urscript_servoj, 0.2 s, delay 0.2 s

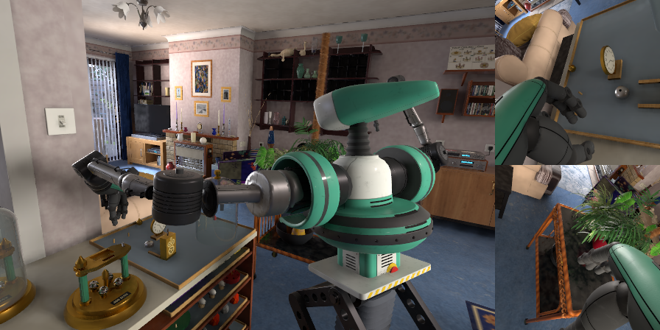R joints 103 79 -33 101 -92 115 -161, 380 -426 1243, 0 -1 -100, 100 -1 0, 96, tips 15 -12 123, 21 106 124, 4 106 125, -13 107 122, -28 104 102. L joints 61 98 -52 74 123 -67 -53, 436 607 965, 0 0 -100, -91 42 0, 31, tips 16 -24 125, 24 -70 126, 7 -70 125, -10 -40 66, -21 -39 59. Torso joints 209. Base. Camera -452 642 1332, 85 -47 -22, -48 -88 4
servoj([1.8017, 1.3831, -0.5718, 1.7671, -1.6100, 2.0157, -2.8184]) # right
rq_move(0) # right
set_thumb([0.015, -0.012, 0.123]) # right
set_index([0.021, 0.106, 0.124]) # right
set_middle([0.004, 0.106, 0.125]) # right
set_ring([-0.013, 0.107, 0.122]) # right
set_little([-0.028, 0.104, 0.102]) # right
servoj([1.0654, 1.7064, -0.9008, 1.2858, 2.1538, -1.1744, -0.9196]) # left
rq_move(174) # left
set_thumb([0.016, -0.024, 0.125]) # left
set_index([0.024, -0.070, 0.126]) # left
set_middle([0.007, -0.070, 0.125]) # left
set_ring([-0.010, -0.040, 0.066]) # left
set_little([-0.021, -0.039, 0.059]) # left
set_torso([0.209])
set_base([0.000, 0.000, 0.0000])

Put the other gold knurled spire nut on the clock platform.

servoj([1.8009, 1.3847, -0.5715, 1.7674, -1.6089, 2.0152, -2.8190]) # right
servoj([1.0263, 1.5555, -0.8487, 1.3443, 1.8024, -0.9783, -0.4147]) # left
rq_move(173) # left
set_thumb([0.015, -0.024, 0.125]) # left
set_base([0.000, 0.000, -0.0002])
